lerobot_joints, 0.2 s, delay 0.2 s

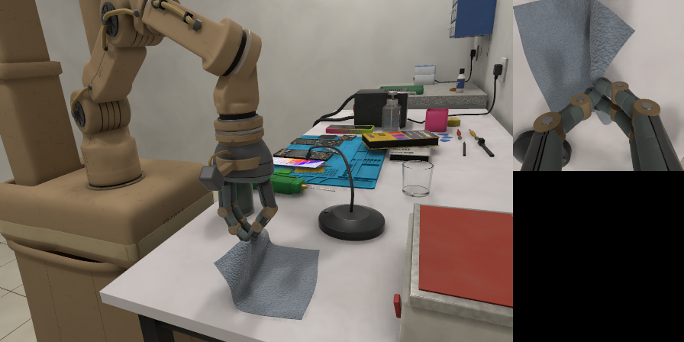R joints 18 45 69 -21 77 135, 431 -121 66, 1 0 -100, -100 -8 -1, 0, tips 0 -5 123, 10 4 124, -10 3 124. Torso joints 320. Camera 626 -484 286, -42 85 -32, 91 42 -8
{"j1.pos": 18.2, "j2.pos": 45.0, "j3.pos": 69.0, "j4.pos": -21.4, "j5.pos": 77.1, "j6.pos": 135.3, "grip.pos": 0, "thumb_x.pos": 0.0, "thumb_y.pos": -5.1, "thumb_z.pos": 122.9, "index_x.pos": 9.7, "index_y.pos": 3.6, "index_z.pos": 124.2, "middle_x.pos": -9.7, "middle_y.pos": 3.2, "middle_z.pos": 124.2, "t1.pos": 320.2}

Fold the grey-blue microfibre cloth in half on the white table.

{"j1.pos": 16.9, "j2.pos": 54.2, "j3.pos": 55.0, "j4.pos": -23.7, "j5.pos": 83.2, "j6.pos": 134.6, "grip.pos": 0, "thumb_x.pos": 0.0, "thumb_y.pos": 5.4, "thumb_z.pos": 117.8, "index_x.pos": 9.7, "index_y.pos": -5.2, "index_z.pos": 120.5, "middle_x.pos": -9.7, "middle_y.pos": -5.4, "middle_z.pos": 120.5, "t1.pos": 320.2}
